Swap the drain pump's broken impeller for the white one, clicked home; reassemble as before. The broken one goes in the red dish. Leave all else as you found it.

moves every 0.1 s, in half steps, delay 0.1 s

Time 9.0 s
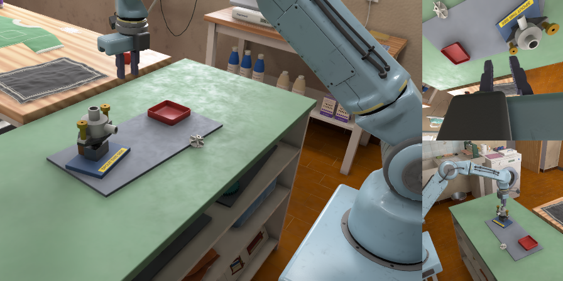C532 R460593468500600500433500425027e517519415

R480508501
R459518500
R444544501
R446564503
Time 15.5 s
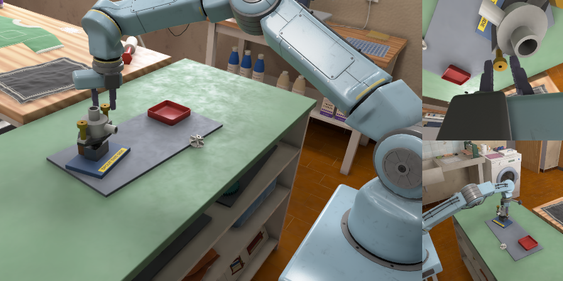C532 R447616467500600500406500466028e525544454

R500498487500604500500e477458446
R497498490501602502500e481474461
R495498491501602502500
R495500491500600500500
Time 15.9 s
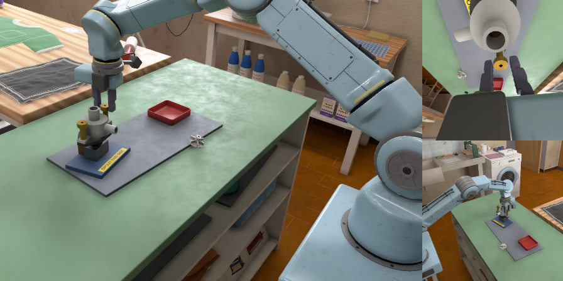C532 R447616465500600500409500540028e522537445

R492500491500604500500
R491500492500606500500
R489500496500606500500
R489500499502608499500
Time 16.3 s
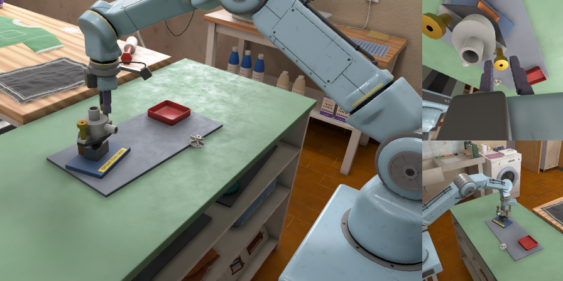C532 R446616463500600500454500589028e519535440

R487500500502608499500
R487500500500606500500
R488500504500606500500
R491500508500608500500
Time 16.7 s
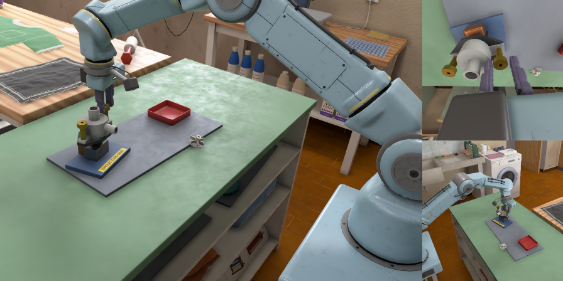C532 R443616463500600500542500591028e515536435

R491500508500606500500
R493500511500606500500
R496500511500606500500e489510493
R499500511500606500500
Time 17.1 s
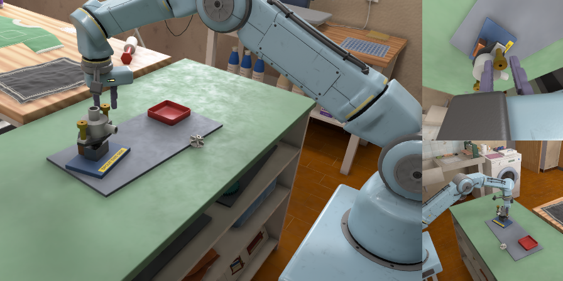C532 R441616465500600500591500542028e511539431

R500500513500606500500
R502500512500606500500
R504500512500606500500
R509500511500606500500
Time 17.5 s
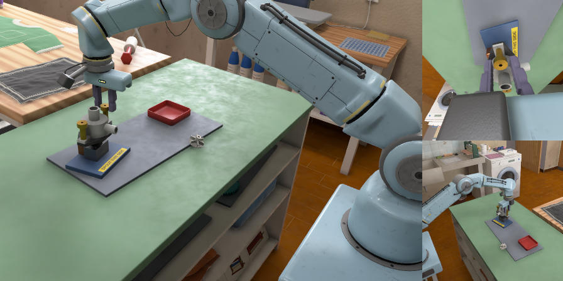C532 R441616468500600500589500455028e509540428

R508500506500606500500
R511500507500606500500
R511500504500604500500
R513500503500608500500
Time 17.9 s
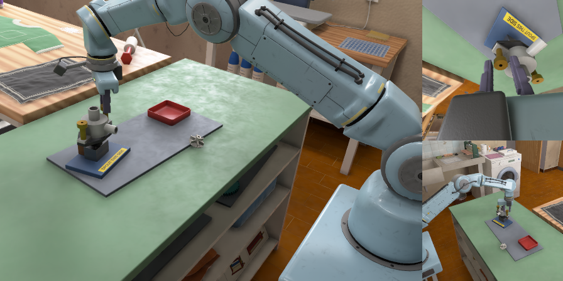C532 R443616469500600499531499405028e507540425

R512500498500608500500
R512500498500606500500
R509500495502590499500
R505500493503570500500
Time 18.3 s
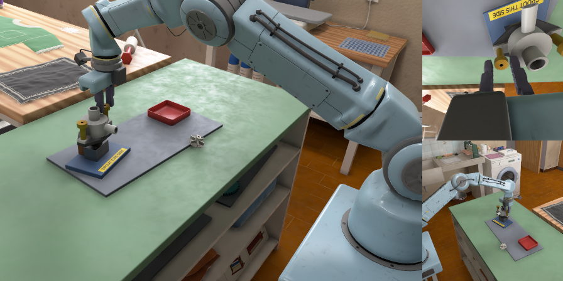C532 R446616469500600499454499411028e505540420

R502500496501540502500
hold
R500500500500502500500
hold
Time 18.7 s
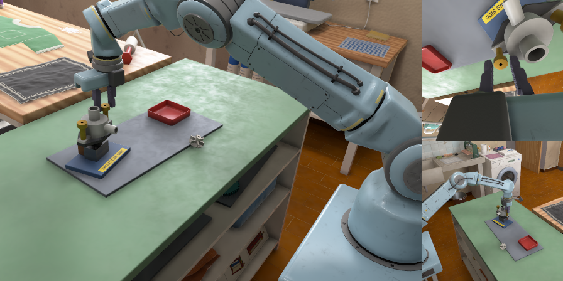C532 R446616469500600500433500426028e504540416

R500500500500500500490
R500500500500498500500
R499502498500494500500
R497502500500476500500
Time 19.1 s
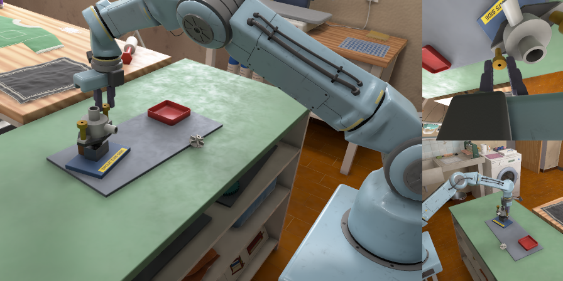C532 R446616468500600500433500426022e504540416

R496502501499454498500
R494502502499426498493
R494502502500406500504
R493502501500398500500
